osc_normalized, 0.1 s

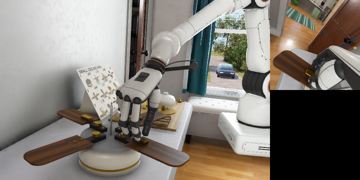R 537 374 145, 0 0 -100, 57 82 0, 26, tips 22 43 176, 34 90 178, 9 90 177, -14 59 84, -31 57 76. Base. Camera 497 1046 432, 9 -97 -23, -99 -10 5

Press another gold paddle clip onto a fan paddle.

[0.012, 0.022, 0.019, 0.018, -0.013, 0.000, 0.61, 0.000, 0.000, 0.000, 0.000, 0.000, 0.000, 0.000, 0.000, 0.000, 0.000, -0.001, 0.009, 0.002, 0.000, 0.006, 0.000, 0.000, 0.000]
